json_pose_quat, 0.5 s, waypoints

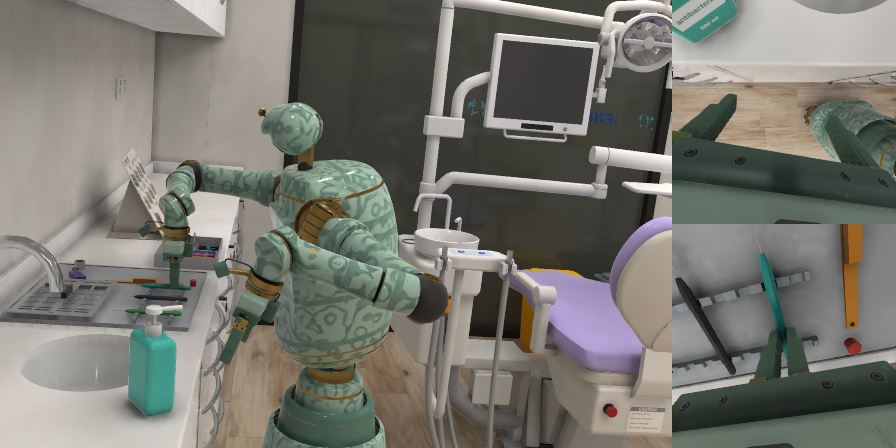R 413 -108 37, -1 0 -100, -14 -99 0, 9. L 304 445 81, 32 -12 -94, -34 -94 0, 110. Base. Camera 450 1788 600, -23 -95 -19, -97 21 9
{"right": {"position": [0.413, -0.108, 0.037], "rotation": [0.002, 0.997, -0.071, -0.003], "gripper": 0.009}, "left": {"position": [0.304, 0.445, 0.081], "rotation": [0.030, 0.970, -0.171, 0.170], "gripper": 0.110}, "base": [0.000, 0.000, 0.000]}

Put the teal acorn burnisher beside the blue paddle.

{"right": {"position": [0.399, -0.179, 0.088], "rotation": [0.002, 0.998, -0.070, -0.003], "gripper": 0.000}, "left": {"position": [0.304, 0.444, 0.082]}}
